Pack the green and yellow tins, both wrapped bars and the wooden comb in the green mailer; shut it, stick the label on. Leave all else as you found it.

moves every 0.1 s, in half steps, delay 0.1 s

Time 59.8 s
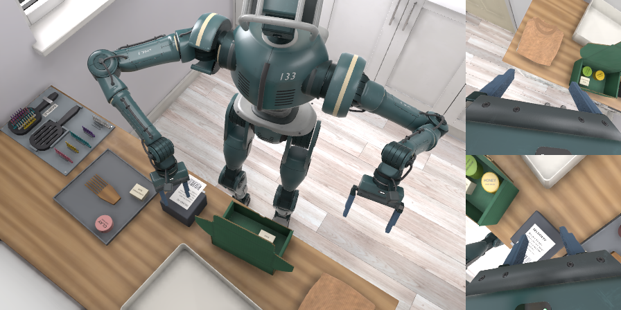C559 R450814397514595472411500454064e404734472 L595778361479584450408500539110e653767436

R414530537500462500500
R417528537500462500500
R418526536500462500500e495504538
R422526538501462502500e497504531
R424528540500462503500e499510527
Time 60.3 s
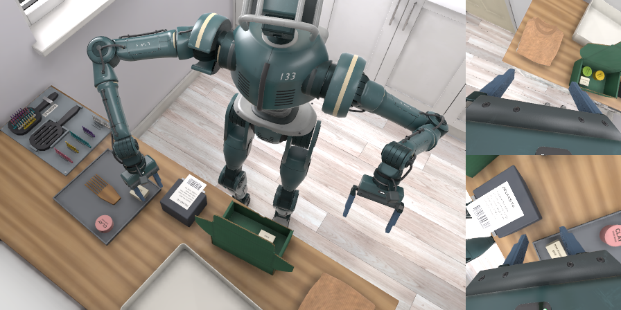C559 R428822407523595479432500427064e402736485 L595778361479584450408500539110e653767436

R432526538498464501500e499512521
R458518524500476500500e499504506
R486506509
hold
hold
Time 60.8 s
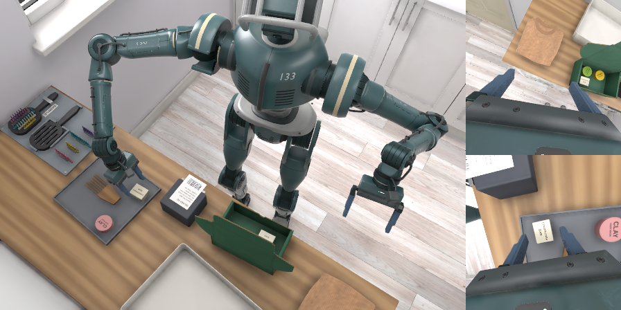C559 R416826413527595484449500414064e401737488 L595778361479584450408500539110e653767436

R507534502500500503497
R513566503
R510570502
R503554500500500500497
R502530499
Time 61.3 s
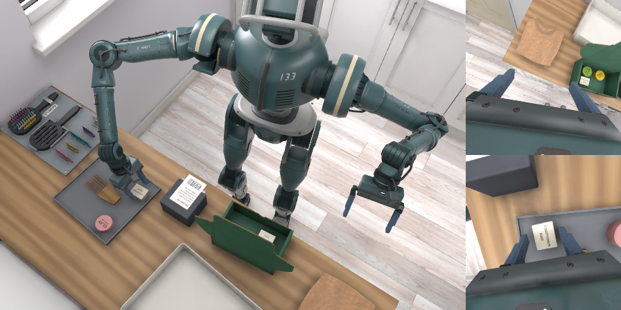C559 R418838414526595484449500414058e402742483 L595778361479584450408500539110e653767436

R500510500500502500497
hold
R500500500500500500497
hold
R500500500500500500497
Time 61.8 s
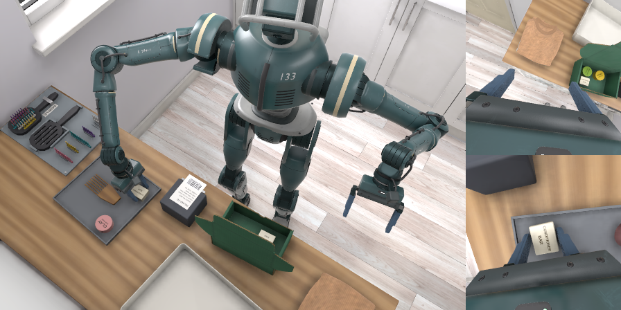C559 R418841414526595484448500415052e402743482 L595778361479584450408500539110e653767436

hold
R500500500500500500497
hold
R500500500500500500497
hold
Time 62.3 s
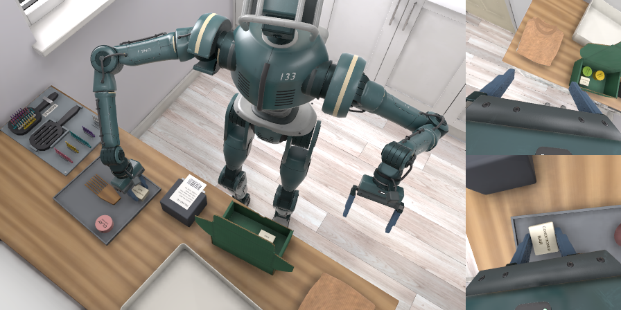C559 R418841414526595484448500415044e402743482 L595778361479584450408500539110e653767436

R500500500500500500497
hold
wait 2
R505456496500504500500
R512416490500510500500
R527410476500520500500e496462517
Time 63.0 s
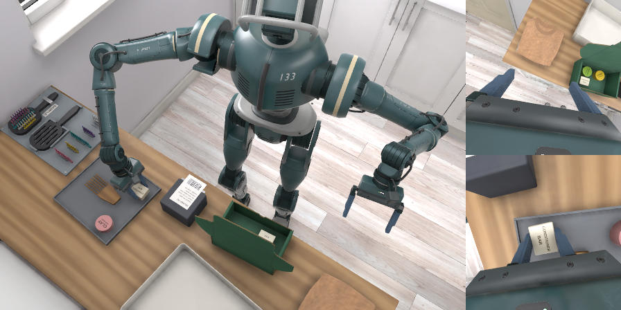C559 R419831413525595483445500416044e402739486 L595778361479584450408500539110e653767436

R546428465500530500500e498466494
R560440456500536500500
R567446458500536500500
R569452461500536500500
R572460464500536500500
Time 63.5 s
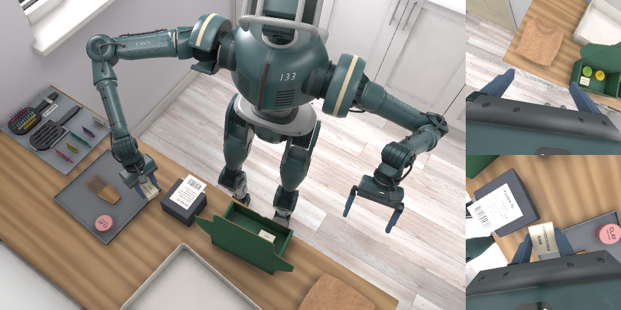C559 R435815402519595476422499437044e402733481 L595778361479584450408500539110e653767436

R576466466500536500500
R577470468500536497500
R578476472500538497500e516488440
R581482475500538500500e522488430
R582488477500536500500
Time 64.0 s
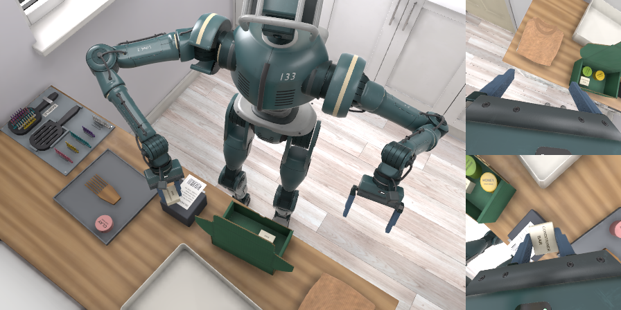C559 R456808394510595471406499466044e406730465 L595778361479584450408500539110e653767436

R582494479500536500500
R580502481500536500500
R583506481499536498500
R581510482499536498500e556512420
R583516484500536500500
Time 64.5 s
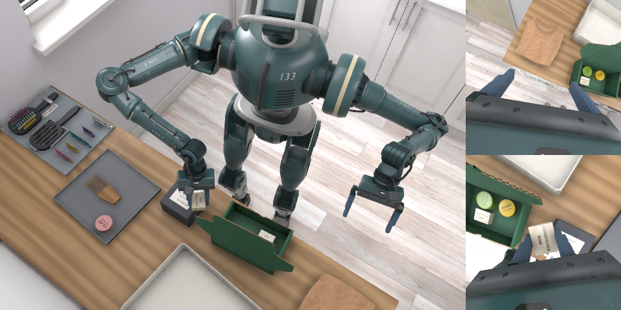C559 R478808389500595469400500499044e418733443 L595778361479584450408500539110e653767436

R581520482500538500500
R581524482499538498500
R580526484499536498500
R581530482500536500500e586532444
R581532482500534500500
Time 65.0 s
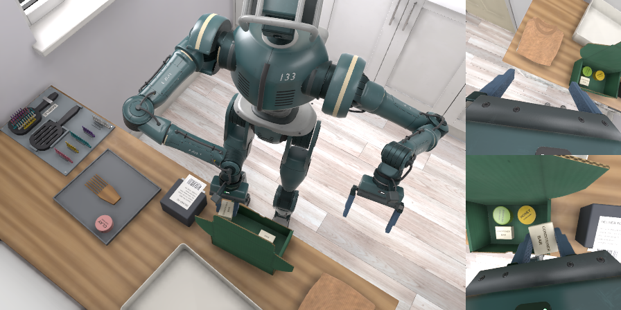C559 R500815384489595471406500533044e439741425 L595777361479584450408500539110e653767436

R577532483500532500500
R551520489499520498500
R517506496499508498500
hold
hold
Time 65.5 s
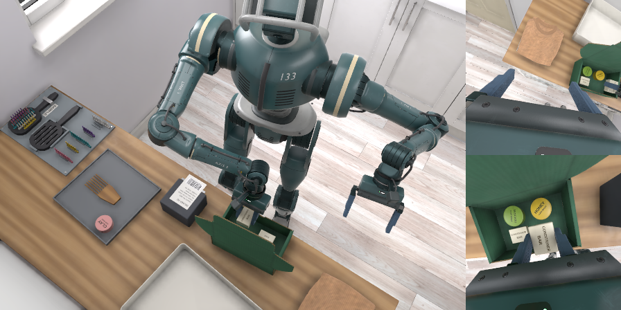C559 R511820381485595473412500548044e451747420 L595778361479584450408500539110e653767436

R499536498500498500500
R499572498e515536503
R498582501e515540506
R498572501e514538507
R498560501e511534507
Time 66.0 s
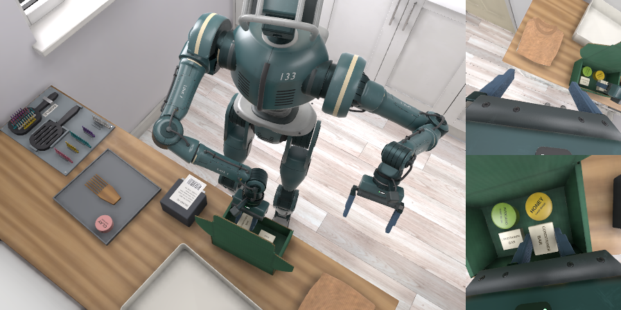C559 R510836381485595473412500548044e454755421 L595778361479584450408500539110e653767436

R501546502500498500510e509526505
R501524502e505514503
R500508500500500500500e501504502
hold
R500500500
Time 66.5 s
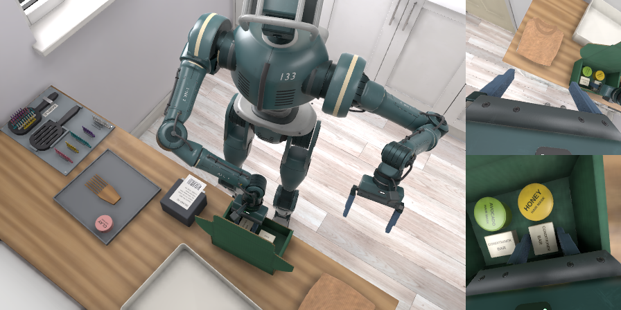C559 R510842381485595473412500547054e455759422 L595778361479584450408500539110e653767436

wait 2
R500454500
R497408500500498500500
R484392500503490500500e464432494
R469400500506480501500e454428501
R443416503507474502500
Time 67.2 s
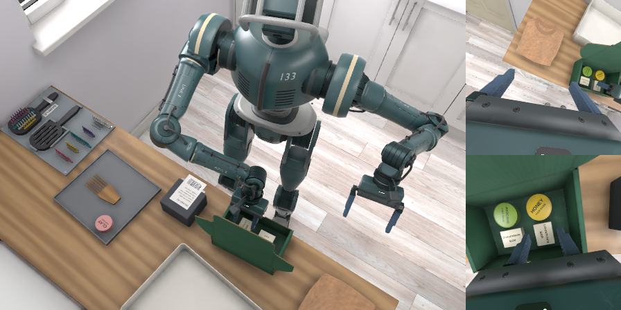C559 R508824381487595473409499542054e447746421 L595778361479584450408500539110e653767436

R420436506507472502500
R405456514508468501500
R399474519510468502523
R394490520510468502500e423474564
R394500522510466502500e427474568
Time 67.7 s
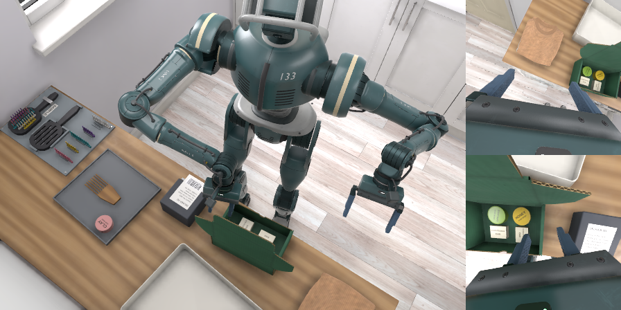C559 R485810385493597477401496515059e425735435 L595778361479584450408500539110e653767436

R394506525508464501500e433482573 Le502500499
R394512525510464502500
R392514527508464504500
R396520528508464504500
R396520528508464501500
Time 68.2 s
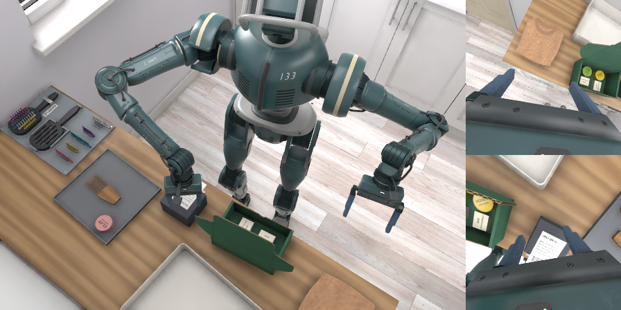C559 R456813392497599483402494482077e410733455 L595778361479584450408500539110e653767436

R395522530510464502500e470496564
R395524532508466504500e478496555
R396522531508466504500
R399522531507468502500
R397524533507468502500
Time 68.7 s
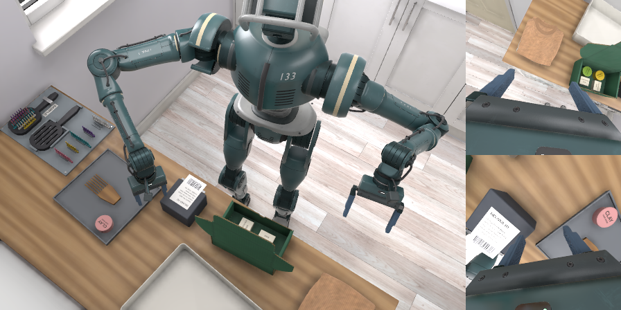C559 R428819400500600491413495451077e404734471 L595778361479584450408500539110e653767436

R396524534507468502500
R399522534507470502500
R397520536507472502500e495504519
R396518537507474502500e497502513
R396516537507476502500
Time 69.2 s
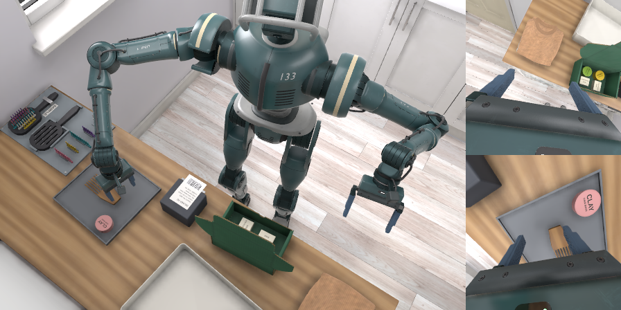C559 R400825410501600497429498429077e402736478 L595778361479584450408500539110e653767436

R404516538505480503500
R441510526503488503500
R482502507500496500500
hold
hold
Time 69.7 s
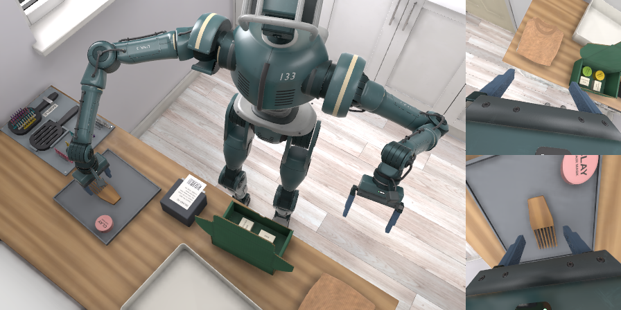C559 R384827416500600500438500422077e402737480 L595778361479584450408500539110e653767436

hold
hold
R503534500501500502497
R506566501
R505572503500502500497
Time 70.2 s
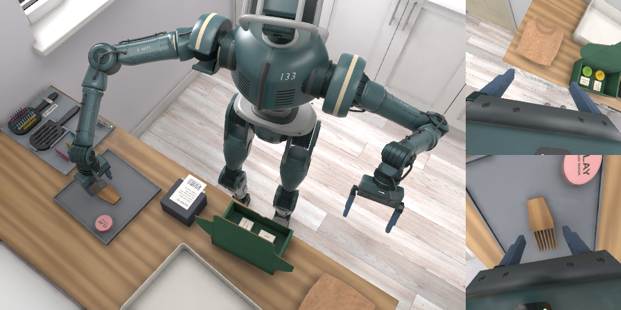C559 R385832416500600501438500422074e402738479 L595778361479584450408500539110e653767436

R503554503498502501497
R501530502498500501497
R502510499500500500497
R500500497500500500497
R500498500500500500497
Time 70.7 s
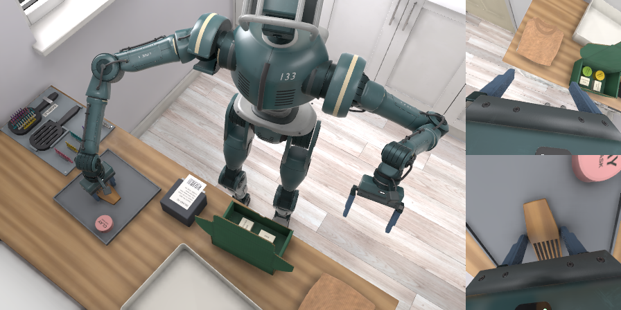C559 R385842416499600500437500422066e404744475 L595778361479584450408500539110e653767436

R500500500500500500497
R500500500500500500497
R500500500500500500497
R500500500500500500497
R500500500500500500497
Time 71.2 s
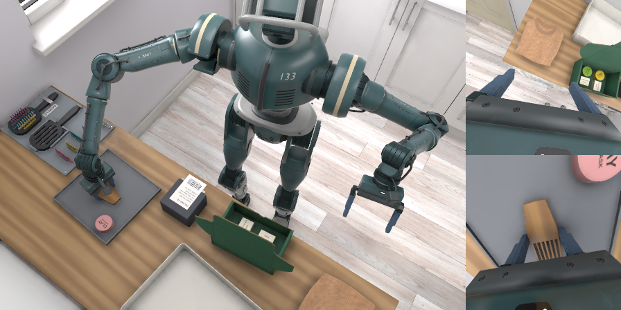C559 R385842416499600500437500422059e404744475 L595778361479584450408500539110e653767436

R500500500500500500497
hold
R500500500500500500497
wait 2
R510458497e494472508
R526418491
R554416484
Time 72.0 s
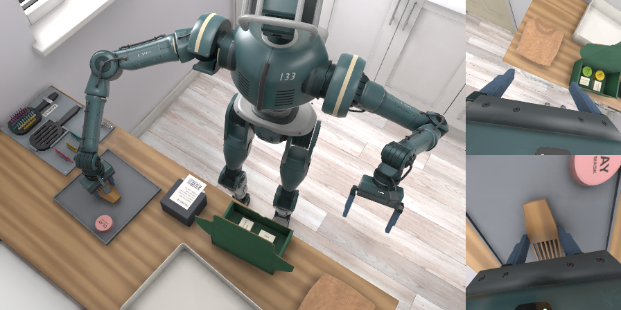C559 R388833415499600500437499422057e403739478 L595778361479584450408500539110e653767436

R582440479
R596454475
R599462475e501478486
R603464477e504480476
R606468480e506486469
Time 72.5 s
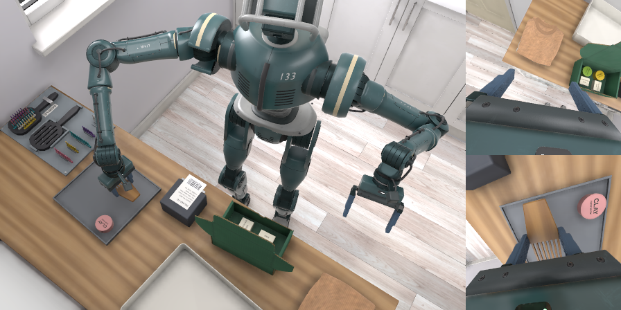C559 R413820409499600500437499422057e403733476 L595778361479584450408500539110e653767436

R607474482e508490465
R607476485e513488456
R608480486
R609484485
R608492486
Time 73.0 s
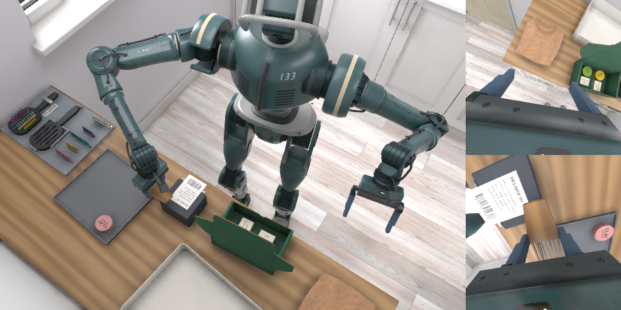C559 R442814405499600500437499422057e406731464 L595778361479584450408500539110e653767436

R612496488
R609502488e538502427
R609506485e544504422
R606510480e554510421
R606514475499498498500
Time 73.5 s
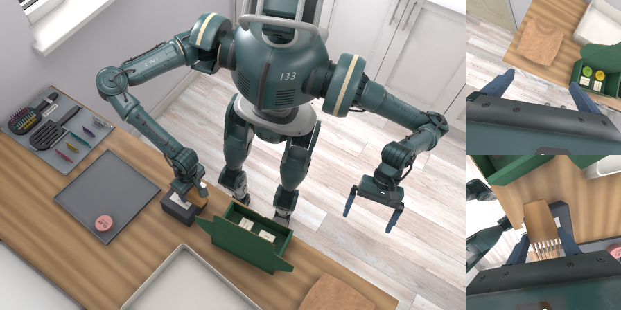C559 R469815401499600500437500422057e414732448 L595778361479584450408500539110e653767436

R604516466499494498500
R599516460499492498500
R597516454500490500500
R598514446500488500500e588516440
R593512439499488498500e592514448
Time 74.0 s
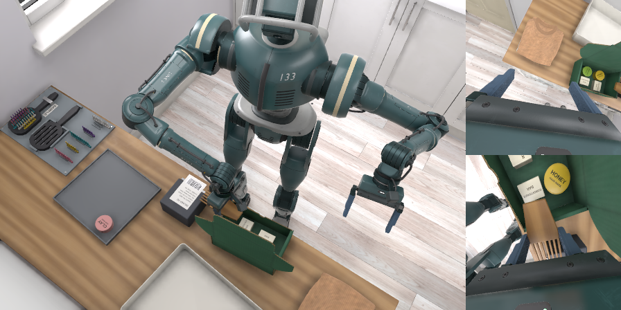C559 R496819391499600501443500418057e434738428 L595778361479584450408500539110e653767436

R590510436499488498500
R587508436499486498500
R583506437499486498500
R549502459
R516500484
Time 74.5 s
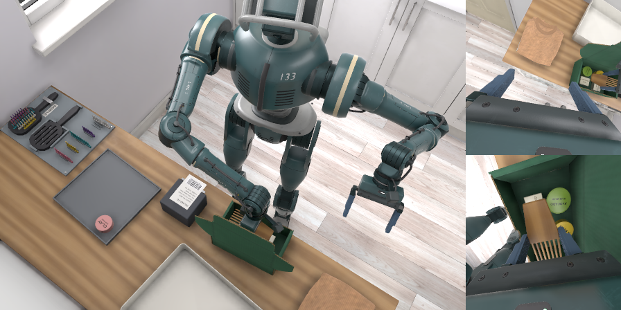C559 R520821373500600501453501412057e462744416 L595778361479584450408500539110e653767436

hold
hold
hold
hold
R498538501
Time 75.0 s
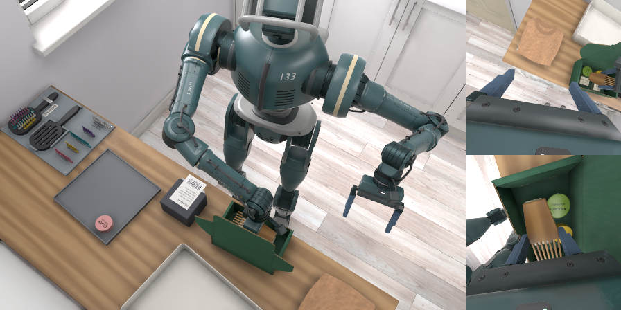C559 R520821373500600500452500412057e462744416 L595778361479584450408500539110e653767436

R498574501e518538503
R501576502
R502556499498500501510
R500532500
hold
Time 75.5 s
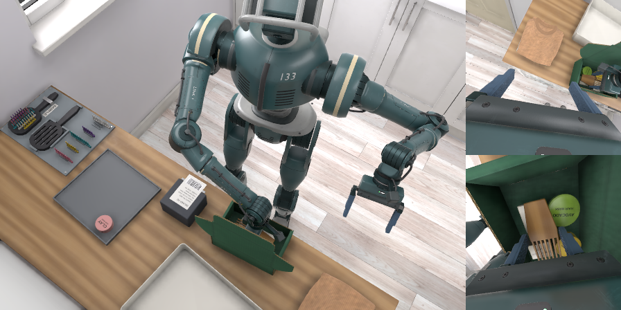C559 R520837373499600500452499412067e467753417 L595778361479584450408500539110e653767436

hold
hold
hold
R497454503 L496504493498510501460
R490412510500498497500 L493510485498518501460
R470406527498498494500e429436504 L492512481498522501460
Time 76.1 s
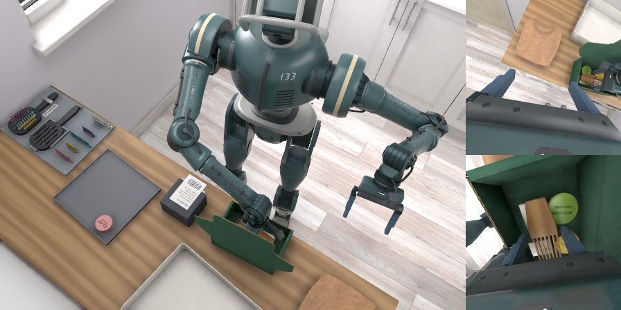C559 R519828374500600499453499412067e462748417 L594779360475584451411499545099e653767436

R449422545496498493500e409442518 L489514480497524503460
R432432553497498490500e391446535 L488514479497522503460
R424438552497496490500e393460547 L486518480497522503460
R419442546497496490500e395464558 L485518481497522503460
R414446537497496490500 L483522483497522503468
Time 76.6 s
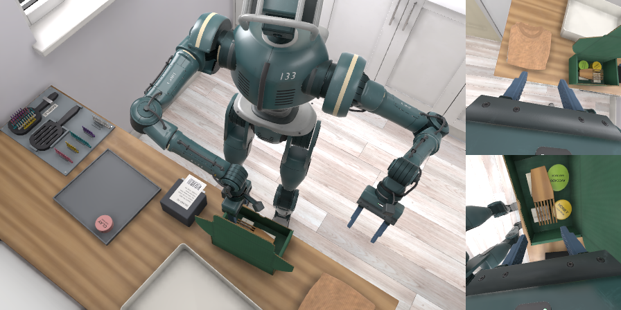C559 R501809387509599495455499411067e435734427 L591783354463582456422499563054e653767434

R409452531497496490500 L477526485498522501500
R404452522497496490500 L471526487498522501500
R402458513497496490500 L468530495497522503500
R399458503497496490500e440484581 L464534501497522503500e498490491
R400462492498498491500 L458536506497522503500
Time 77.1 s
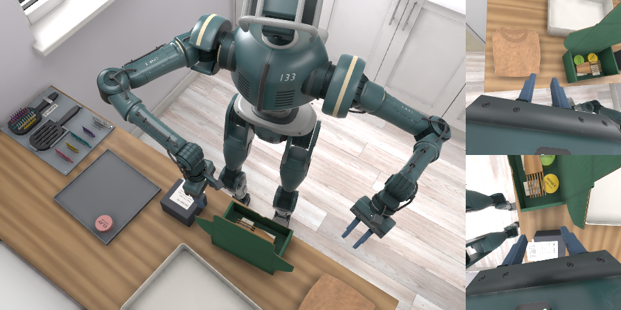C559 R475796392519598491459500409067e413729449 L583791352453580463437499578031e653765430

R398464483496498493500 L453538513497522503500
R401466478498498494500 L453540521498522501500
R400464473498498494500 L451536525498522501500
R402462469498498494500 L450534528497522503500
R402462469497498497500 L453532531497522503500
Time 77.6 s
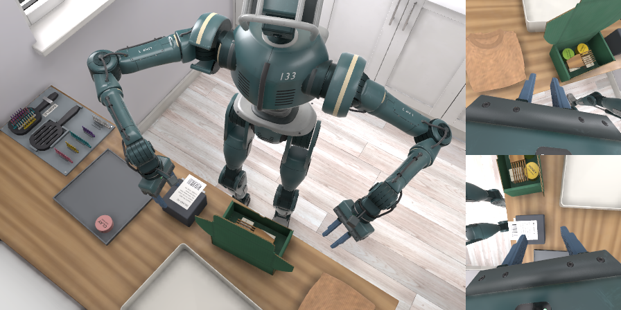C559 R448786386526596489460500408067e407728462 L570802358445579472455500589031e652765427

R401458470e500484503 L454532533498522504500
R410458473 L462526529500520503500
R445472483500500500500 L477516519498512501500
R482492494
hold
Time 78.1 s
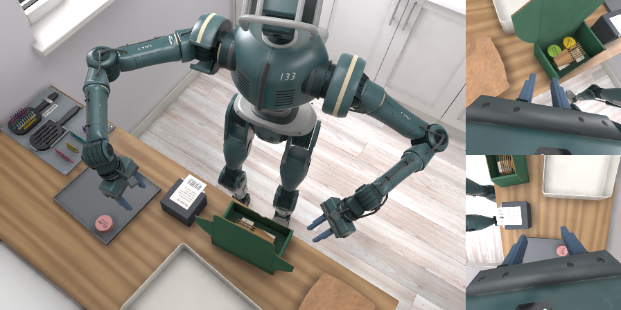C559 R430778381527596489461500408067e407726462 L562807364440577479467500595031e650768426

hold
hold
hold
B500501500
B499505499
B499510498
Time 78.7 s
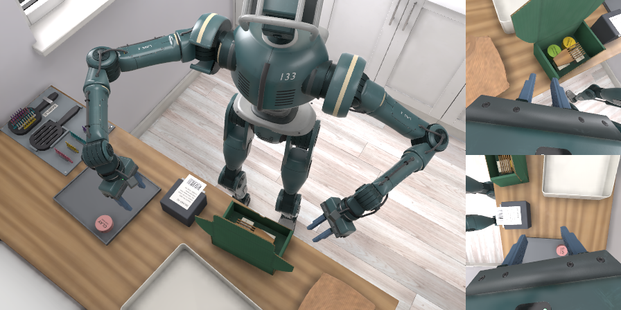C559 R430778381527596489461500408067e408726462 L562807363440577479467500594031e651768425

B498515496
B497520495
B496525494
B496529494
B496531493
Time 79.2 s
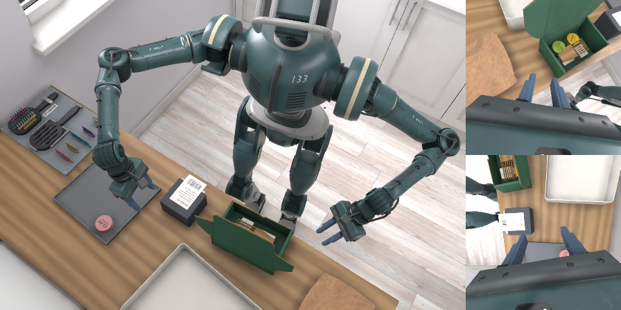C559 R440778380526596488459500409067e419726461 L571807360440577480469500595031e661768420

B496534492
B495535491
B495536491
B495537492
R500500500 B495537492
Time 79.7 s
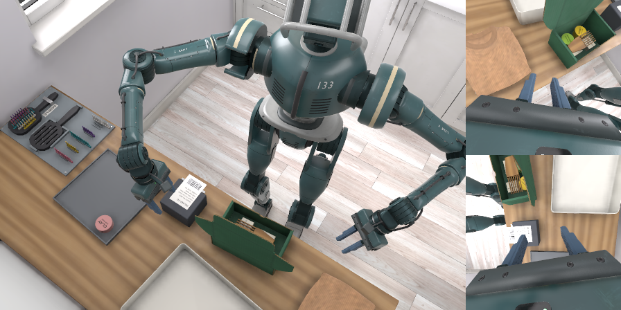C559 R455778378526596487456500410067e437726459 L586807354439577482472500596031e678767411

B495535492
B495532492
B496530493
B497527493
B497523494
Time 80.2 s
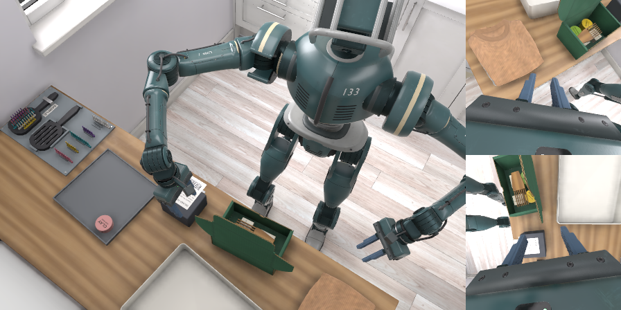C559 R469778375525596486454500411067e450726458 L599807348439577484475500597031e690767404

B497518496
B498514497
B499508498
hold
hold
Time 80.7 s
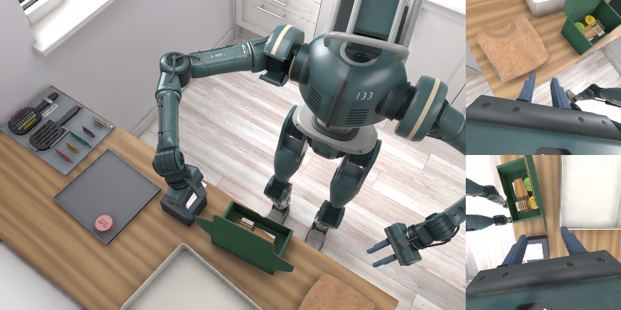C559 R475778374525596486453500412067e459726457 L604807345438577484476500597031e698767399

hold
hold
hold
hold
hold
R500506500500500500463 L470492499499510496500
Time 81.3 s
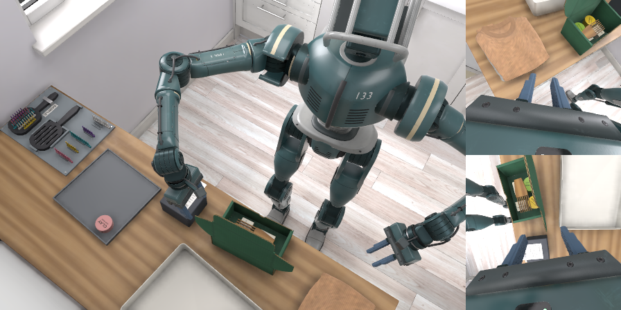C559 R474778374525596486453500412067e459726457 L604807345438577484476500597031e698768399

R500512500 L441484497500520490500e455522433
R499516498 L428478492499522486500e432540427
R500516500 L423476491499524486500e416542424
R501516502 L419472489497528484500e403534420
R501518502 L413470489497530484500e387526417
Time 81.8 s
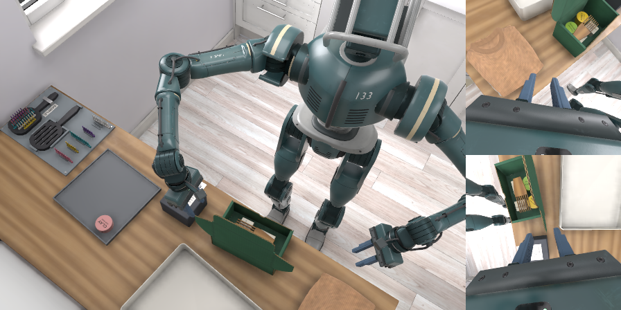C559 R475781374525596486453500412033e459728457 L588803344445583495494502600031e679776379

R499518498 L408468485497532484500e378512421
R500520500 L406468487496532483500
R500520500 L406468487496532483500
R500520500 L410472486496530483500
R500520500 L410474486497530484500
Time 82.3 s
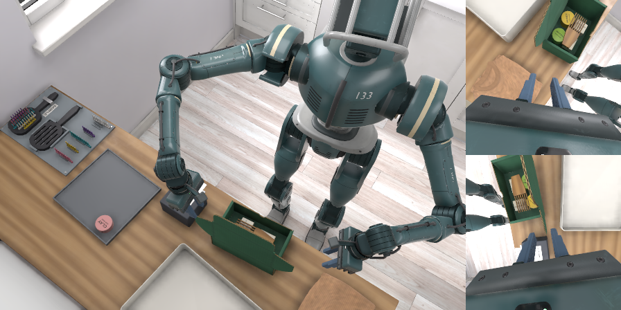C559 R475787374525596486453500412030e459730457 L563795340460591507525503597031e645774361

R500518500499498498500 L412478487497532484500
R503518500 L416482489497530484500
R503512500 L447490492498518488500
L482498497499506496500
hold
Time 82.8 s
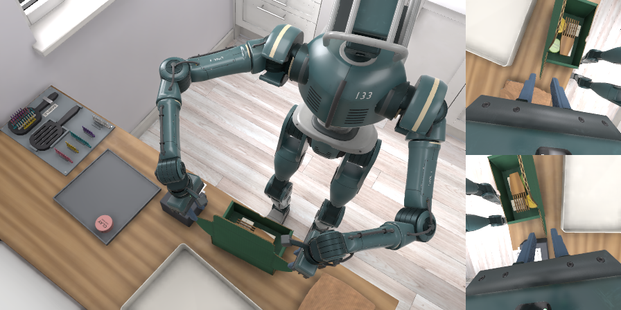C559 R475791374526595486453500411030e459731457 L544791338475596514547499588031e622765356

L503500500
R499502498500500500496 L500502500498500501496
R505524493503500500500 L494526502
R512550490504498499496 L490552503500498503500
R515556490 L487560506501498502496
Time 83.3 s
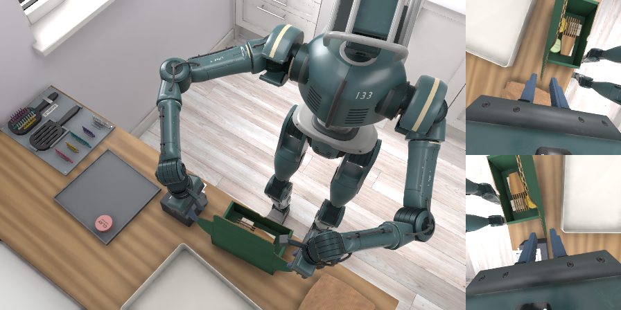C559 R476794373526596487454501411023e460734454 L543794338474596513547501588027e623768357

R512548493 L487550506
R507528496 L491528505
hold
hold
R500500500500498500496 L502500499498500501496
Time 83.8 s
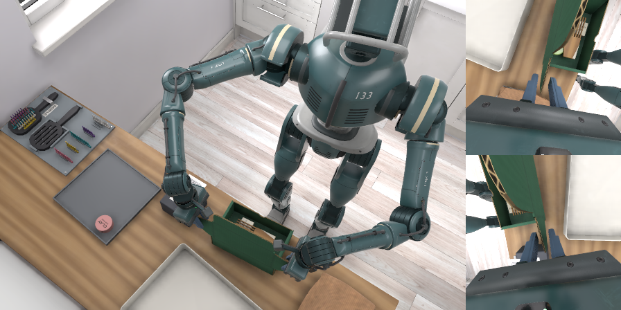C559 R478803372527596488454502411022e461737452 L541803339474596513546500589023e622770359

hold
R501500502500500500496 L500500500500500500496
hold
R498500501500500500496 L500500500500500500496
hold
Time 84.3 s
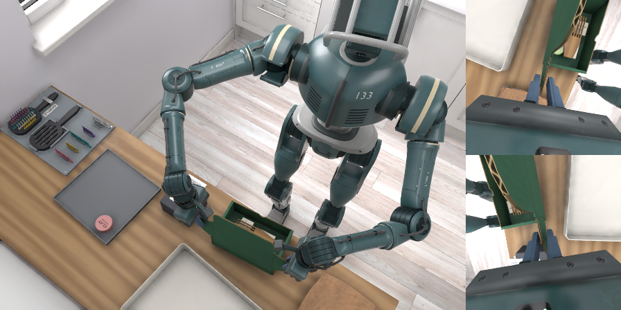C559 R478803372527596488455501411012e460737452 L541803339473596513546501589011e623770359

R500500500500500500497 L500500500500500500497
hold
R500500500500500500497 L500500500500500500497
hold
hold
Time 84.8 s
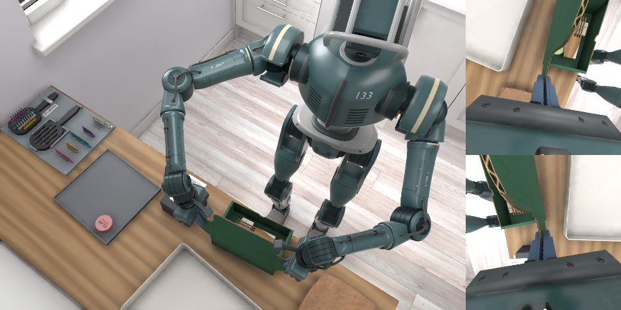C559 R478803372527596488455501411003e460737452 L541803339474596513546501589002e622770359

L500500500
hold
L500500500498500501506
hold
hold
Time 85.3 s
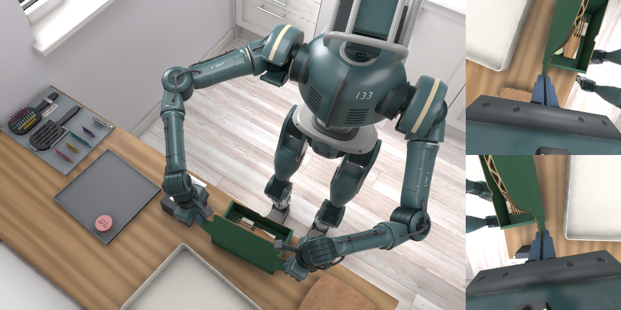C559 R478803372526596487455501411003e460737453 L541803339474596513546500589002e622770359

hold
R503500503502510499500e498492501 L501500502500490500500
R505500506502522499500 L502500506500478500500
R506500508503530500500 L503500510498470501500
R508500509503534500500 L505500512498466501500
R509500511502536499500 L502500512498464501500
